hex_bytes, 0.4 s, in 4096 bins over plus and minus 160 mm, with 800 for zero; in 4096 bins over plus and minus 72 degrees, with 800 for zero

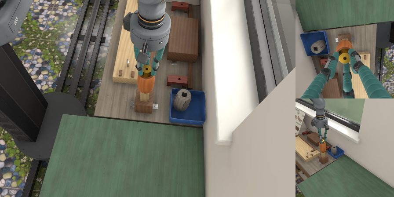R 31 621 452, 0 100 0, -86 0 -51, 30. Base. Camera 872, 5 87 49, 100 -5 0

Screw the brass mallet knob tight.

7FC7FF801800802835FFF800800800
